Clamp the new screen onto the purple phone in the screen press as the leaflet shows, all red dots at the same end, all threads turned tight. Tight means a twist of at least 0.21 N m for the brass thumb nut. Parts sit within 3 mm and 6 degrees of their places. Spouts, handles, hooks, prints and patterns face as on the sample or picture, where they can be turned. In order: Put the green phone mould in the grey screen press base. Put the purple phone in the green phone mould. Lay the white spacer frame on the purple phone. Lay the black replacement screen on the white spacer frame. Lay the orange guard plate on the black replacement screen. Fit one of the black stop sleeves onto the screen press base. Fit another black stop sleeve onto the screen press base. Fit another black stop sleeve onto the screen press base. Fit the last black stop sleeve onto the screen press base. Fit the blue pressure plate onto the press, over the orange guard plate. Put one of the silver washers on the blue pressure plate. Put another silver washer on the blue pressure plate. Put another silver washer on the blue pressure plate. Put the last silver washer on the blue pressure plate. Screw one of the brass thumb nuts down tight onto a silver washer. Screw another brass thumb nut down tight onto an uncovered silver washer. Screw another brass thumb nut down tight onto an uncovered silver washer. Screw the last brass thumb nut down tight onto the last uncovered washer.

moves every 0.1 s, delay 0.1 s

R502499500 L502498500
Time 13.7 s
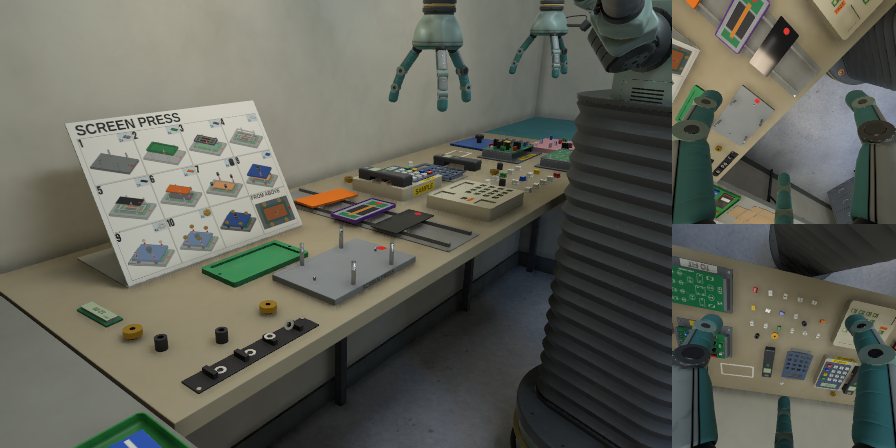C520 R642531641500600500414500449142t500418647i571541647m429541647e698489679 L548535521500600500586500552142t500582647i571459647m429459647e599470472

B499503501
B496511503
B491522506
B487532509
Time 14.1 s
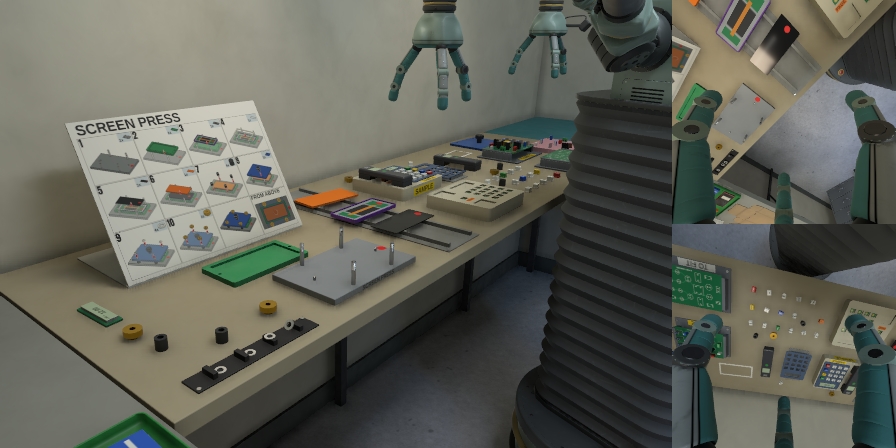C520 R640531640500600499414499448142t500418647i571541647m429541647e697489677 L547534519500600499585500552142t500582647i571459647m429459647e598470471

R497498493 L497502493 B483541511
B481549513
B478554515
B477556516
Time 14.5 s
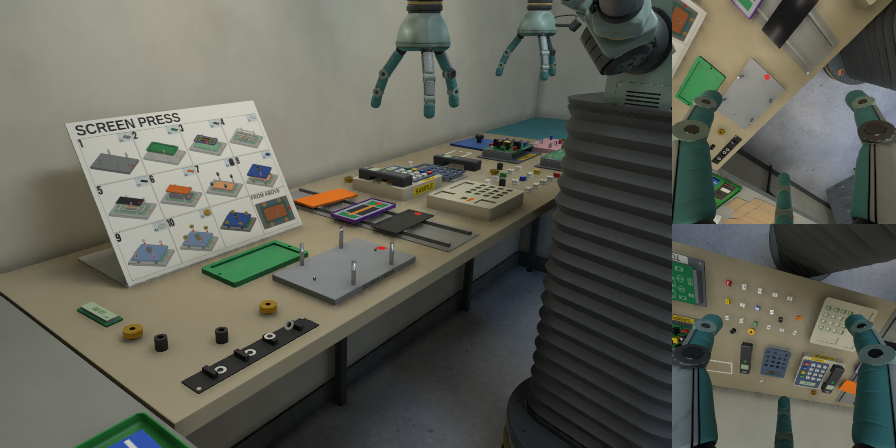C520 R623531617500600500417500445142t500418647i571541647m429541647e677489658 L535535494500600500583500555142t500582647i571459647m429459647e588470447

B477556516
B478554515
B480551514
B482545513
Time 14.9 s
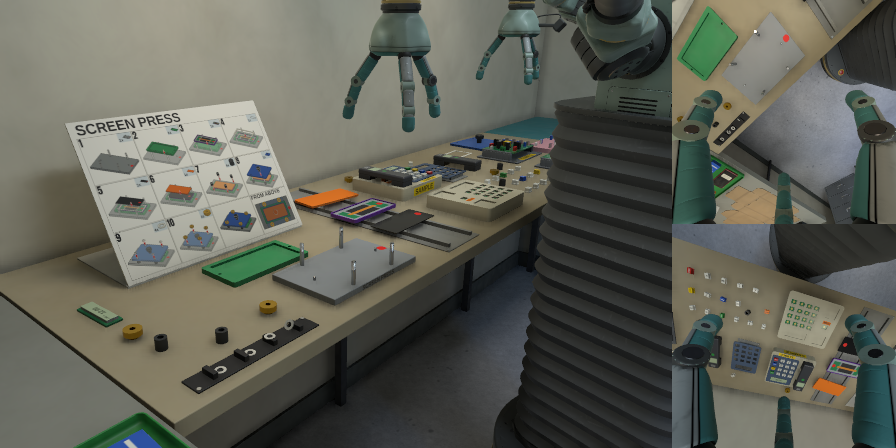C520 R606531594500600500419500441142t500418647i571541647m429541647e659490638 L523535467500600500581500559142t500582647i571459647m429459647e578470423

B485537511
B489527508
B494516504
hold
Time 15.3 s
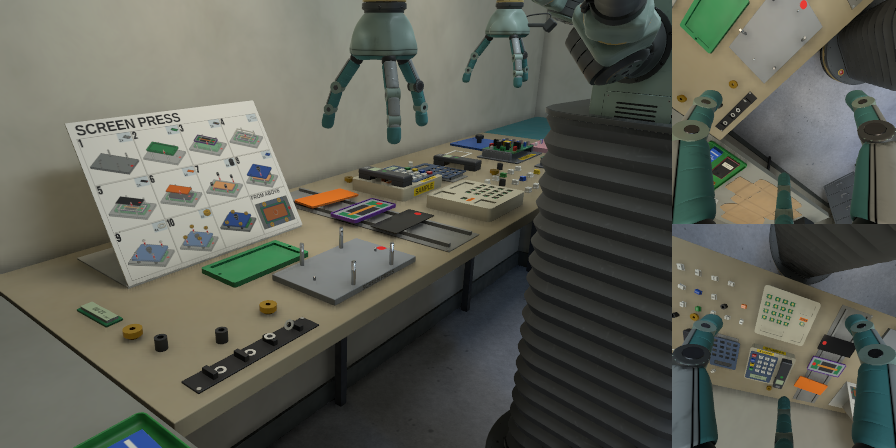C520 R597531581501600500420501439142t500418647i571541647m429541647e650490627 L517535451500600500579500561142t500582647i571459647m429459647e574470410

hold
hold
hold
hold
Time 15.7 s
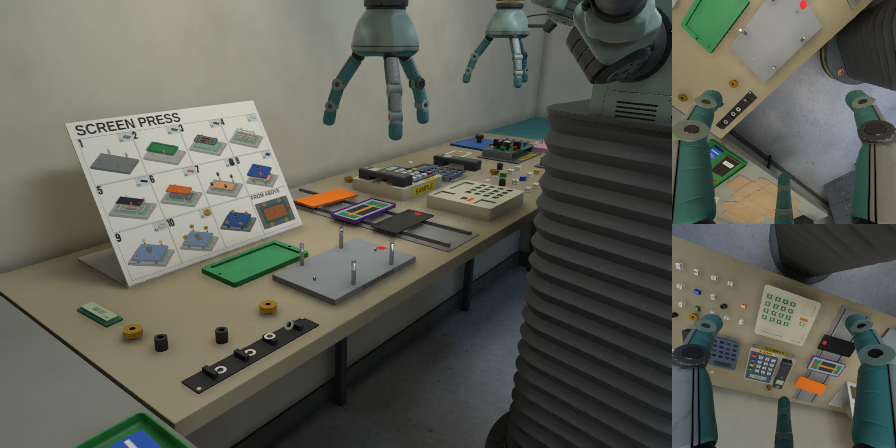C520 R598531583500600499420500439142t500418647i571541647m429541647e649490626 L518535454500600499579500561142t500582647i571459647m429459647e574470410

hold
hold
hold
hold
